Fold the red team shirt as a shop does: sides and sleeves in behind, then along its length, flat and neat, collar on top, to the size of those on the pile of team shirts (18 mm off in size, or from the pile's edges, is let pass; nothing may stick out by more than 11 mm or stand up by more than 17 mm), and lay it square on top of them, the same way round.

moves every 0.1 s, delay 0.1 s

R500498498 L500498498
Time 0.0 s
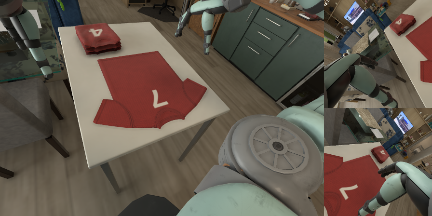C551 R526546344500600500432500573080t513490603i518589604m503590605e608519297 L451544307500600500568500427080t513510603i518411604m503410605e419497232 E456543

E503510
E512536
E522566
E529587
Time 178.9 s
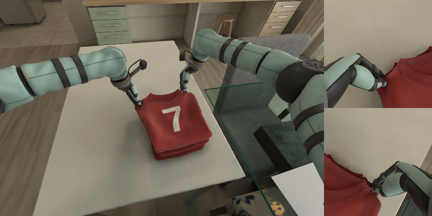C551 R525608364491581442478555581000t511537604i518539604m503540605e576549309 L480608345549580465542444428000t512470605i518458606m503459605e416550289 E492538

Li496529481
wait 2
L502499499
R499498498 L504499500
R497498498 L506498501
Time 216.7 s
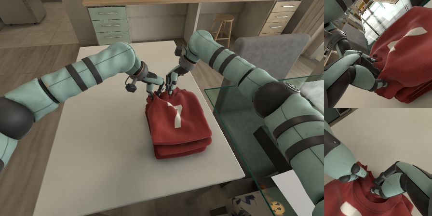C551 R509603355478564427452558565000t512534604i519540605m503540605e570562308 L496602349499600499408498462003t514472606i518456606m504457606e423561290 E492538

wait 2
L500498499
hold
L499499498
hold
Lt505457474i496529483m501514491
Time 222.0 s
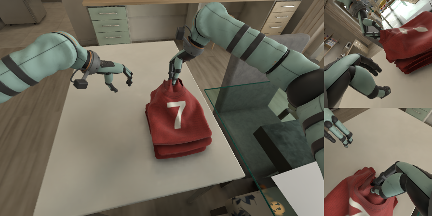C551 R511582348480578441462550578000t512534604i519540605m503540605e584551306 L468587345512599508418514444037t513486604i517436605m503436605e395558276 E492538

R502488491503501498500
R501491493
R501493495501500499500
hold
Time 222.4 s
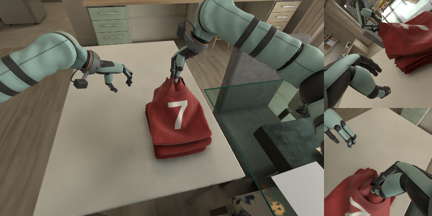C551 R512578344481581445465547581000t512534604i519539605m503540605e587547305 L468587345511599508418514444037t513486604i517436605m503436605e395558276 E492538

R500498498500500500500 L500498499
hold
hold
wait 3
R500499500 L501499499
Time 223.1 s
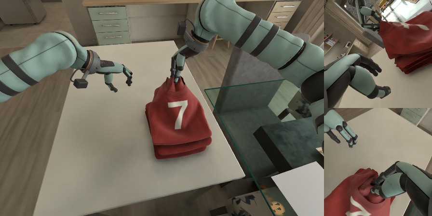C551 R512577344482581445465547581000t512534604i519539605m503540605e587547305 L468587345511599508418514444037t513486604i517436605m503436605e395558276 E492538

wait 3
L500498498
R501497498
R501495497501500500500
R501493495502501499500
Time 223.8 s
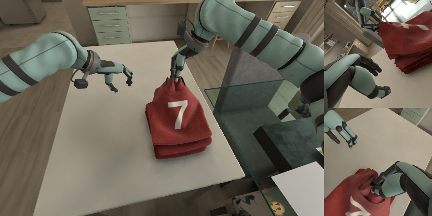C551 R512577344482582445465547581000t512534604i519539605m503540605e588547305 L468587345511599508418514444037t513486604i517436605m503436605e395558276 E492538

R502490492502501499500
R502487489503501499500
R502485486504501498500
R503484485504501498500
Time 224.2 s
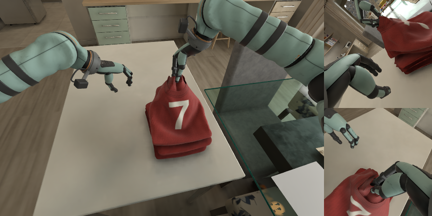C551 R513573340482584449467544584000t512534604i519539605m503540605e591543303 L468587345511599508418514444037t513486604i517436605m503436605e395558276 E492538

R504484485503501498500
R504485485503501498500
R503486484504501498500
R503486484504501498500
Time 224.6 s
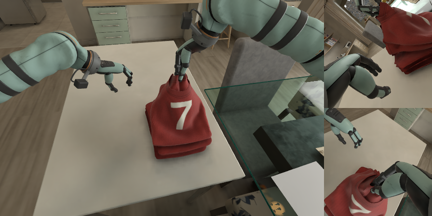C551 R515568335484587453469540586000t512534604i519539605m503540605e593539302 L468587345511599508418514444037t513486604i517436605m503436605e395558277 E492538

R503488485503500498500
R503491487502500499500
R502493491501501499500
R501495494501500499500
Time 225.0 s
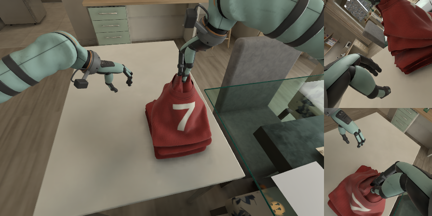C551 R516564329485590458471536589000t512534604i519539605m503540605e597535300 L468587345511599508418514444037t513486604i517436605m503436605e395558277 E492538

hold
R500498498500500500500
hold
R500498499
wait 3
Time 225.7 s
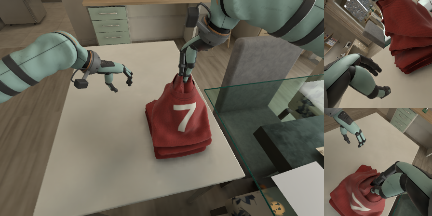C551 R516563328486590459472536589000t512534604i519539605m503540605e597534299 L468587345511599508418514444037t513486604i517436605m503436605e395558277 E492538

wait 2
L502500500501502499500t500501500
L504501501501504498500t500494500i500504500m500502500
L507503501501505496500t500499500i500501500m500501500
L510506502502508495500t500492499i500505499m500503499
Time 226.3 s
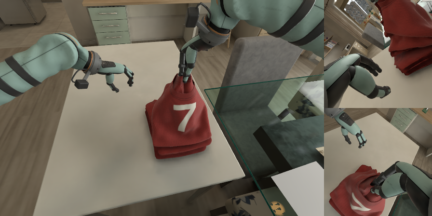C551 R516563328486590459472536589000t512534604i519539605m503540605e597534299 L470588346515599508416517448033t513483604i517438605m503437605e396561277 E492538

L512508504503510494500t500501500i500499500m500500501
L514508504503511493500m500499500
L515509504503512493500
L515510504503512493500
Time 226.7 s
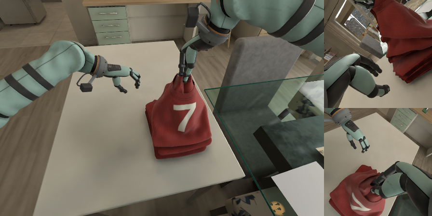C551 R516563328486590459472536589000t512534604i519539605m503540605e597534299 L475592348525597509411526462033t513483604i517438605m503437605e400566279 E492538

L515510504503512492500
L515509505503511492500
L513508504503510494500
L511507503502509495500
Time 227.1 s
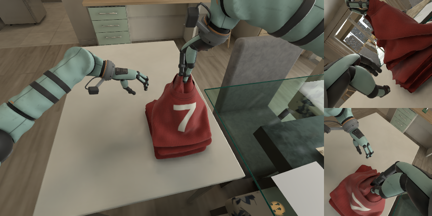C551 R516563328486590459472536589000t512534604i519539605m503540605e597534299 L483597351538592507410538481034t513484604i517437605m503436605e411575282 E492538

L508504502502506496500
L505502500501504498500
L502500499501502499500
hold
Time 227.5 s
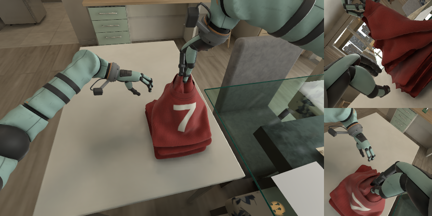C551 R516563328486590459472536589000t512534604i519539605m503540605e597534299 L485599352542591505410543489034t513484604i517437605m503436605e416576283 E492538

hold
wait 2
L500498498500500499500t500498500i500501500
L500498498500501497500t501489499i500507499m500503500
L501499497500502494500t500498500i500502500m500501500
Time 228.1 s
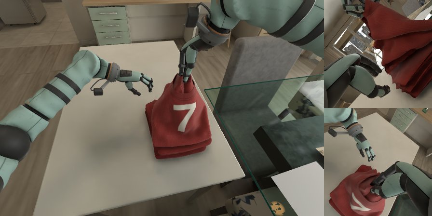C551 R516563328486590459472536589000t512534604i519539605m503540605e597534299 L486599352543590506411544489033t513483604i517438605m503436605e416577283 E492538

L502500496500502492500t501488497i500508498m500505499
L505500495501502490500t499505501i500497501m500501501
L508500495501503488500
L510500496501504487500m500499501
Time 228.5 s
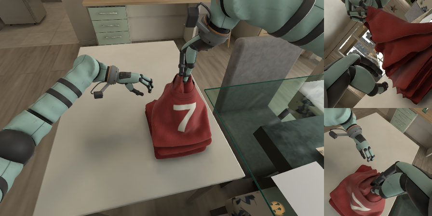C551 R516563328486590459472536589000t512534604i519539605m503540605e597534299 L487599351553585505416553492021t513475603i517443604m503440605e417581282 E492538

L513501496501504487500
L514502496501504487500
L515501496501503488500e524510501
L517501497500502490500e527509501
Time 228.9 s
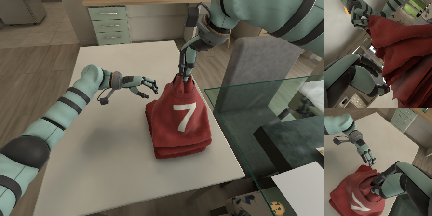C551 R516563328486590459472536589000t512534604i519539605m503540605e597534299 L493600350569572502428569497031t512483605i517439606m503439606e424586282 E492538

L519502497500502493500e526505502
L519501497e521501503
L517500498500500499500e515498503
L512499499
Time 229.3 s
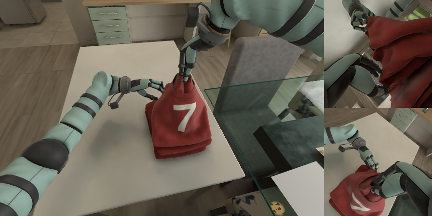C551 R516563328486590459472536589000t512534604i519539605m503540605e597534299 L502601349576564500436576500031t512483605i517439606m503439606e435589282 E492538

L508500499
hold
hold
hold
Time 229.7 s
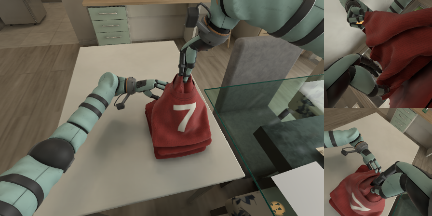C551 R516563328486590459472536589000t512534604i519539605m503540605e597534299 L505601349577564500436577499031t512483605i517439606m503439606e436589282 E492538

hold
hold
L499498498
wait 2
L499498496501500500500t501496500i500504500m500504500
L499498495t501493500i500506500m500506500
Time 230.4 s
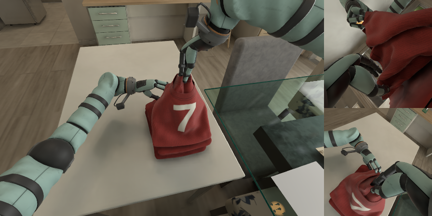C551 R516563328486590459472536589000t512534604i519539605m503540605e597534299 L505601349577564500436577499031t512483605i517439606m503439606e436589282 E492538

L500498494i500507500
L500497495t500494500i500507500m500506500
L499498496t500495500i500507500m500506500
Lt500495500i500507500m500506500
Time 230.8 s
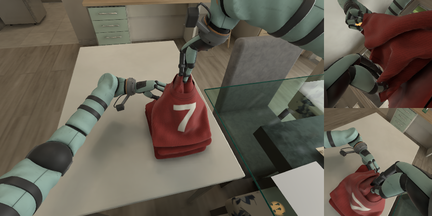C551 R516563328486590459472536589000t512534604i519539605m503540605e597534299 L505601347577564500436577500015t513475605i517448606m503447606e435591281 E492538

Lt500495500i500507500m500506500
Lt500495500i500507500m500506500
Lt500495500i500507499m500506500
Lt500494499i500508498m500506499
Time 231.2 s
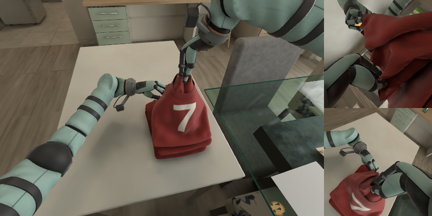C551 R516563328486590459472536589000t512534604i519539605m503540605e597534299 L505601347577564500436577500002t513469605i517455606m503454606e435591281 E492538

Lt500494500i500507498m500506499
Lt500494499m500506499
Lt500496499i500503499m500501500
Lt502480492i498514494m501507497
Lt504465481i497523487m501512493
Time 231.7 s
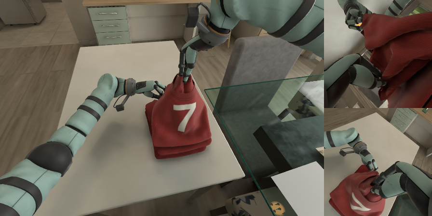C551 R516563328486590459472536589000t512534604i519539605m503540605e597534299 L505601347577564500436577500000t513469605i518458605m503458606e435591281 E492538

Lt507456471i495529481m502516490
Lt507457471
hold
hold
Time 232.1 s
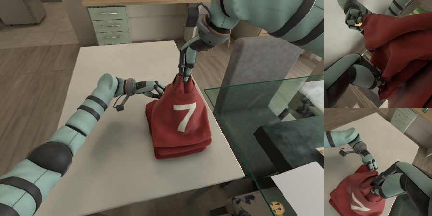C551 R516563328486590459472536589000t512534604i519539605m503540605e597534299 L505601347577564500436577500000t512466605i518459605m503460605e435591281 E492538

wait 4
L498498499
L496499498501499500500
L493500498501498500500
L490501498500497500500
L489501498500497500500
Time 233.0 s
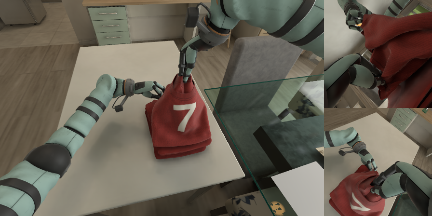C551 R516563328486590459472536589000t512534604i519539605m503540605e597534299 L503602347576564502436576499000t512466605i518459605m503460605e433592280 E492538

L487501497500497500500
L486501498500496500500
L487502498500496500500
L487501498500497499500
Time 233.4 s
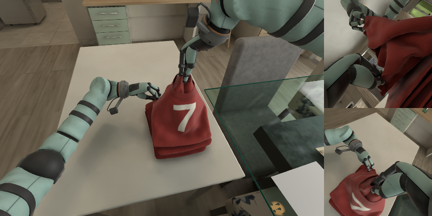C551 R516563328486590459472536589000t512534604i519539605m503540605e597534299 L498603347576565506435576496000t511466605i518459605m503460605e429595277 E492538

L487502498500497499500
L488501498500497500500
L490501498500497500500
L493500498500498500500
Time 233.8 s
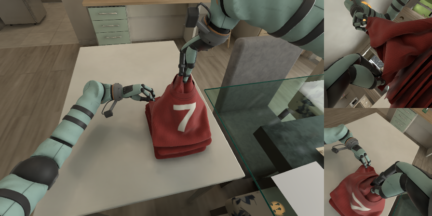C551 R516563328486590459472536589000t512534604i519539605m503540605e597534299 L493604347576564510436577492000t511466605i518459605m503460605e425597274 E492538

L495500498500499500500
hold
hold
hold
